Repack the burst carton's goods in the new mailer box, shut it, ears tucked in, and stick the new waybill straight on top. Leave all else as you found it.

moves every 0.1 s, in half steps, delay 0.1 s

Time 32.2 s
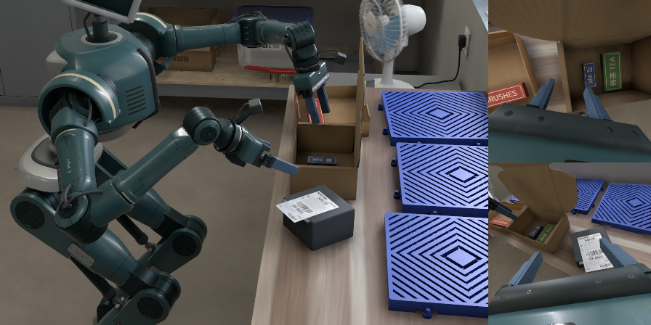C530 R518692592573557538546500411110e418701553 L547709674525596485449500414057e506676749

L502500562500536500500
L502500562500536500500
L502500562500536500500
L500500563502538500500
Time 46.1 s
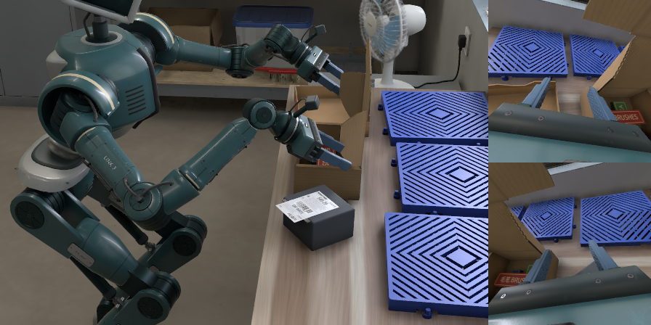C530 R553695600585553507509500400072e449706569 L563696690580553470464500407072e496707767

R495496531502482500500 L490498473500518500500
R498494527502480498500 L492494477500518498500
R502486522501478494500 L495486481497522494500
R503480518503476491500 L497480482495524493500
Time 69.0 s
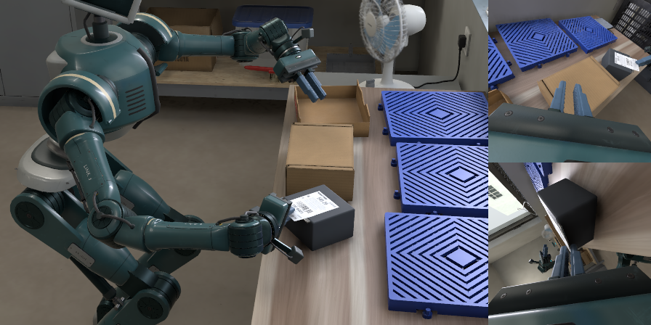C530 R522714576542531585467593482005e432710560 L544693667549557435420500440016e499695768

hold
hold
R498506500
R500490500
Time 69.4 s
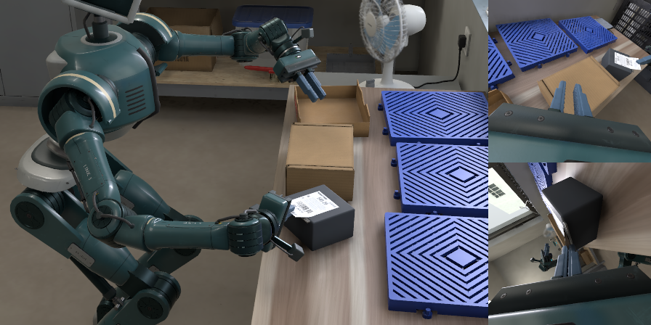C530 R522713576543529585470594483000e432710560 L544693667549557435420500440016e499695768

R502472502
R502454502
R502446502
R502438502
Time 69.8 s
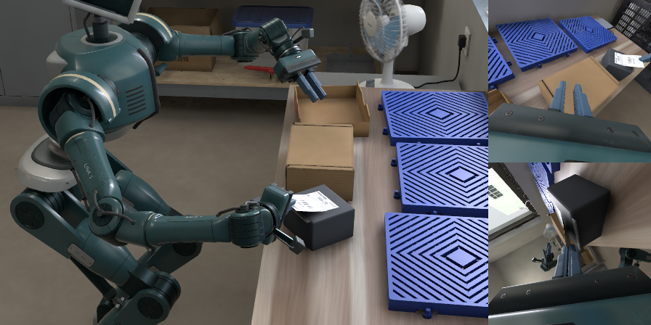C530 R523708576542531585468593482000e433708560 L544693667549557435420500440016e499695768

R506436509500502500500
R508438523500506500500
R512454547500512500500
R516478574500518500500e480522499
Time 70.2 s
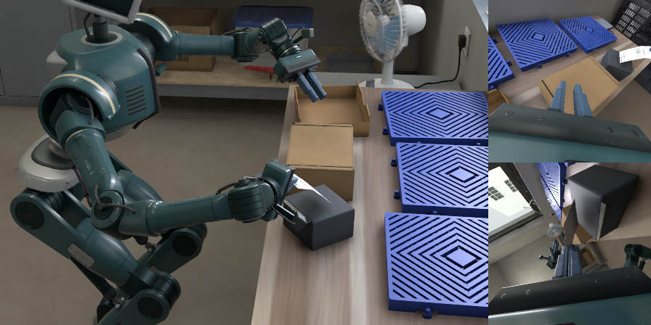C530 R524695579544531584467593483000e434704559 L544693667549557435420500440016e499695768

R519498592500524500500
R518502598502526498500
R518504600500526498500
R520504598500524500500
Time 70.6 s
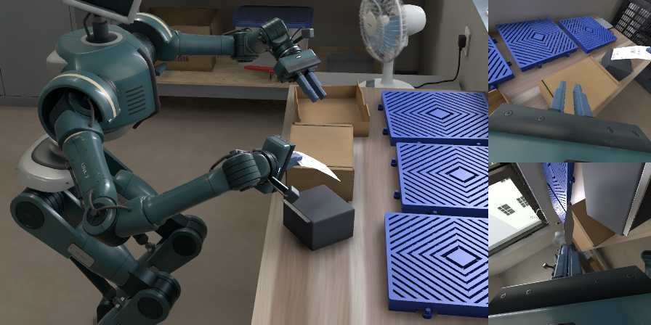C530 R528692597556532576464593488000e430708558 L544693667549557435420500440016e499695768

R520504598500524500500
R518504598502524500500
R518504598502526500500
R518504598500526500500e543512526
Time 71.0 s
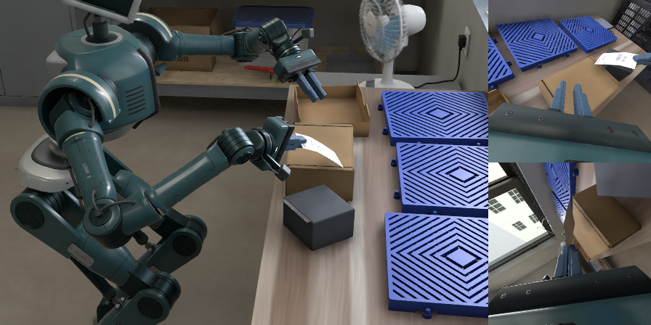C530 R532694618569532565463593494000e431709559 L544693667549557435420500440016e499695768

R516504599500524500500e555524542
R518504596502524500500
R516502585502522500500
R513502567500520500500
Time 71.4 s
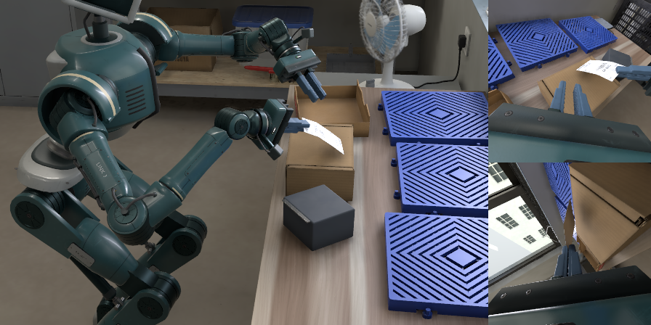C530 R536695641580532551462593502000e445715571 L544692667549557435420500440016e499695768

R508500539500514498500
R503500516
hold
R500500500
